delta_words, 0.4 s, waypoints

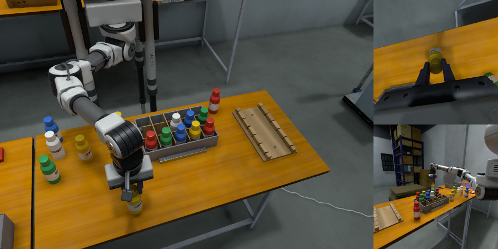R -106 693 380, 0 100 0, -94 0 -34, 28. Base. Camera 824, 5 73 68, 100 -6 0

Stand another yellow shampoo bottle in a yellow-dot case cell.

R right 13 up 69 away 66 tipaway 0 close 6 B500500500
